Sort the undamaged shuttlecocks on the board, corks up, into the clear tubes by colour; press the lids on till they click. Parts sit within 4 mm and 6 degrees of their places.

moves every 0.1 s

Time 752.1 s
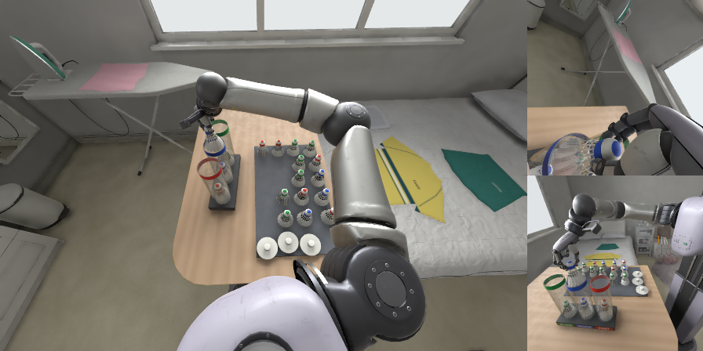C557 R456600359500600500439500580021t513520604i520553606m505555605r491534553e543562321 E479557

R499514499
R500525498e503515501
R500535498
R500539498501500500500
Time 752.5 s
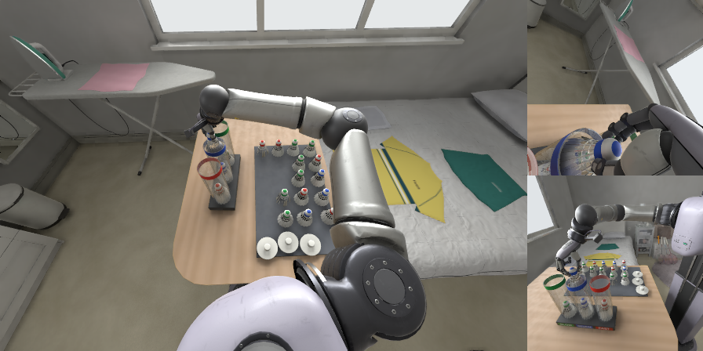C557 R456606359500600500439500580021t513520604i520553606m505555605r491534553e544566322 E479557

R499536498
R499524498
hold
R500505499
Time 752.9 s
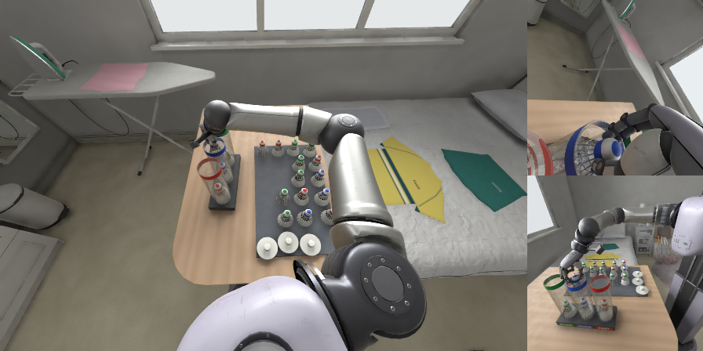C557 R456616359500600501439499580021t513520604i520553606m505555605r491534553e544570322 E479557

hold
R500500499
hold
Rt501503500m500499500
R499498499t500501500i500499500
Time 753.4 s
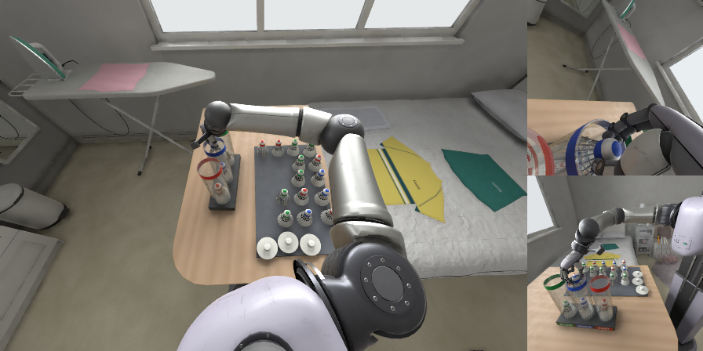C557 R456616359500600501439499580021t513520605i520553606m505555605r491534553e544570322 E479557

R499497499t500499500i500501500m500501500
R499495499t500498500i500502500m500502500
R500493499t500496500i500504500m500504500
R503486501t500495500i500505500m500505500
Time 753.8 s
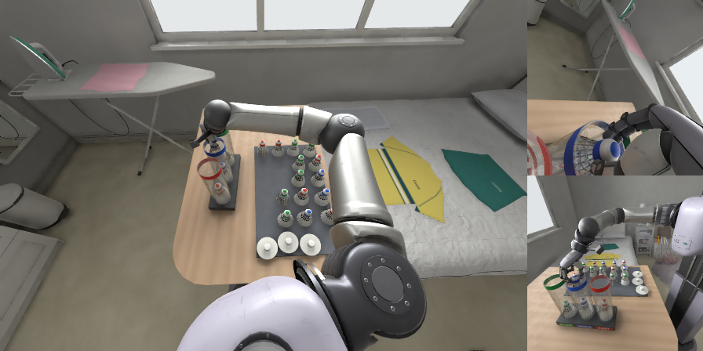C557 R456615359500600501439499580025t513518605i520555606m505557606r491534553e544569322 E479557

R509480505500501500500t500489500i500515500m500512500r500500501
R523480515500504500500i500514500m500513500
R536485524500508500500t500494500r500500502
R547497532499511500500e527502495
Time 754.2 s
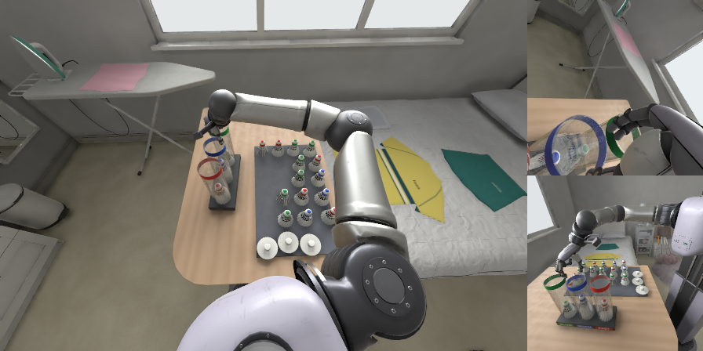C557 R462610363500600501442499581049t512508605i520569606m505570606r491534554e548567321 E479557

R553509535499512500500e529507494
R554519536499513500500e527512494
R553526536500514500500
R551531535500514500500
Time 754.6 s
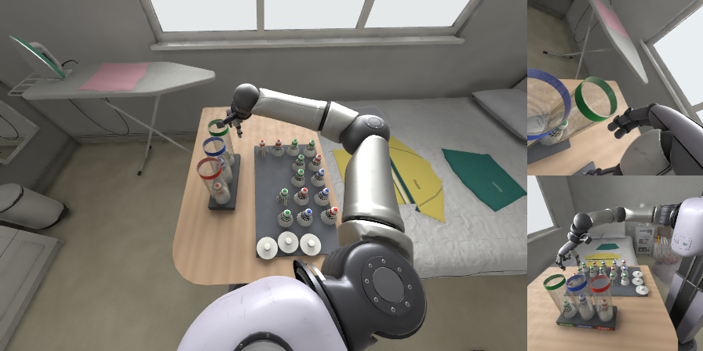C557 R478614374500600500454500589050t512508605i520570606m505571606r491534555e556569319 E479557

R550535534500514500500
R549538533500514499500
R548539532501514499500
R547541532501514500500
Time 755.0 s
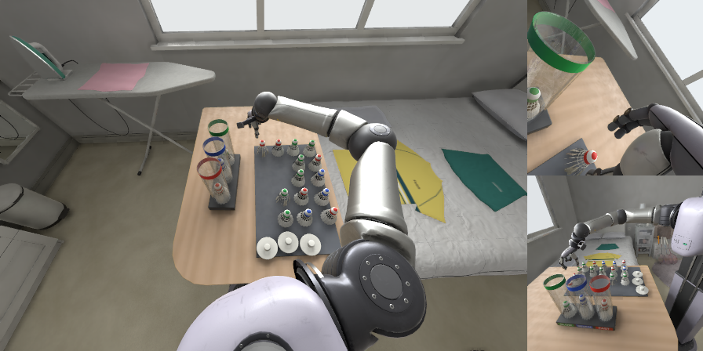C557 R493625385500600499468501595050t512508605i520570606m505571606r491534555e561573318 E479557

R546542531501514500500e504519497
R546544530500514500500
R544545529500514500500
R541545527500513500500
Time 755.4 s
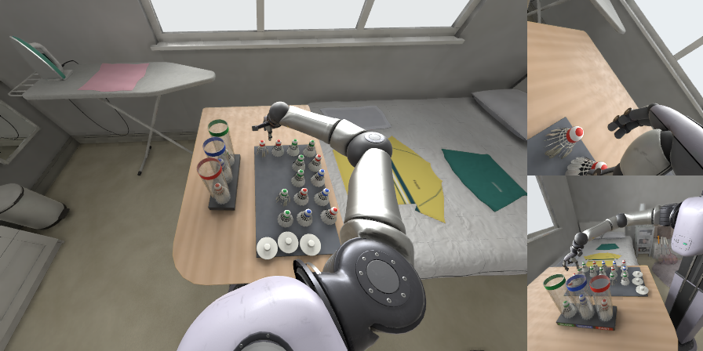C557 R508639395500600499482501598050t512508605i520570606m505571606r491534555e561579317 E479557

R536543524501512499500
R528536518501509499500
R520528513
R511517507
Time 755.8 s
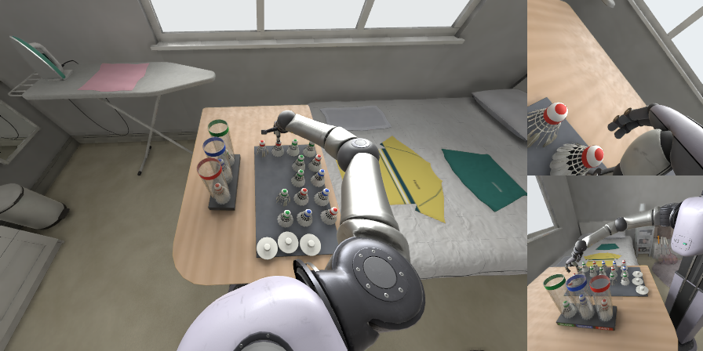C557 R518652402500600500493500600050t512508605i520570606m505571606r491534555e558584318 E479557

hold
hold
hold
hold
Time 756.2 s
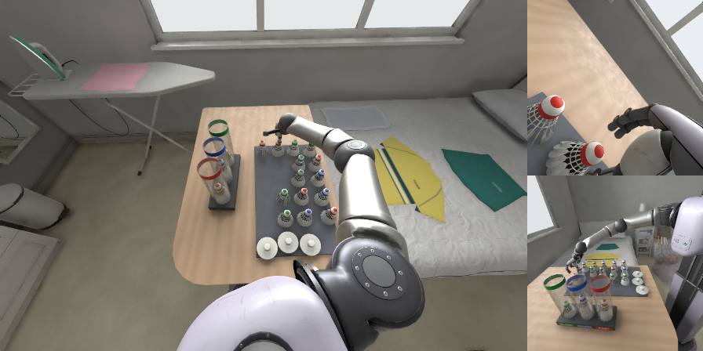C557 R519654403500600500494500600050t512508605i520570606m505571606r491534555e556585318 E479557

R500509500t500504500i499497500m500495500
R500518502t500505500
R500524502i500496500m500495500
R500523501t500504500i500495500m500494500
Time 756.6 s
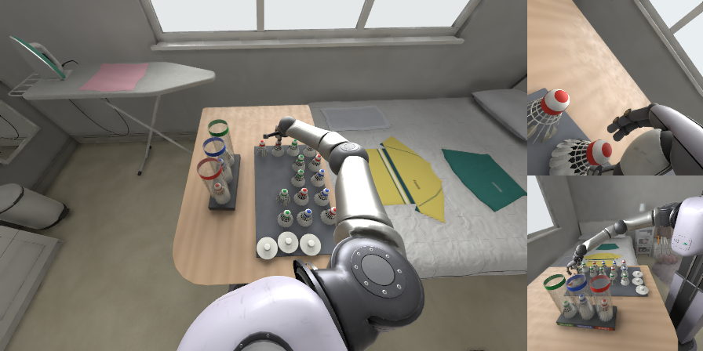C557 R519659404500600500494500600042t513512605i520567606m505566606r491534555e554588318 E479557

R500516500t500504500m500494500
Rt500504500i500494500m500494500
Rt500504500i500493500m500494500
Rt500504500i500493500m500494500
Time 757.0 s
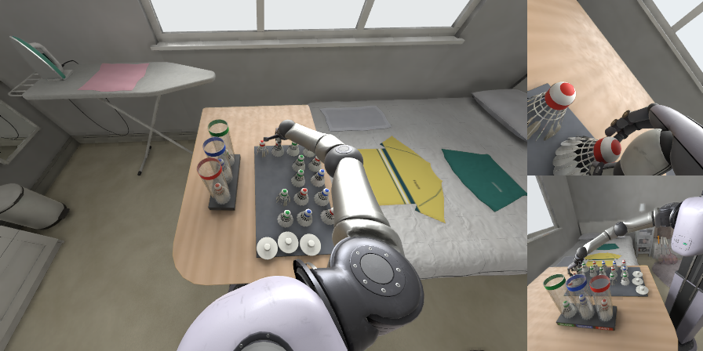C557 R519663404500600500494500600030t513516605i520560606m505559606r491534555e552590318 E479557

Rt500505500i500493500m500494500
Rt500505500i500493500m500494500
Rt500505500i500493500m500494500
R499497498t500501499i500493499m500499499
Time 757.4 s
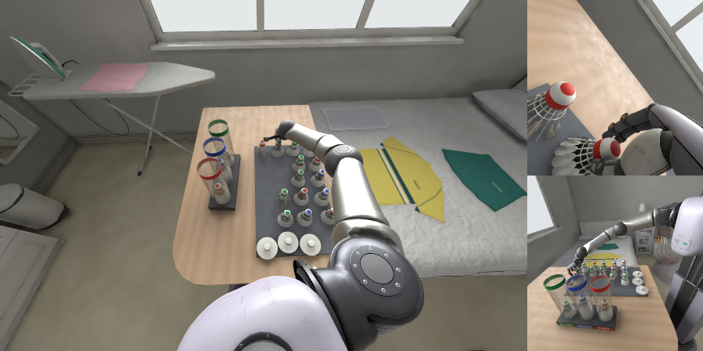C557 R519663404500600500494500600021t513519605i520553606m505553606r491534555e552590318 E479557

R498489494t500504499i500497499m500498499
R496478490500498500500r500500499
R491463481500495500500m500498499e531482495
R486451472500491500500r500500498
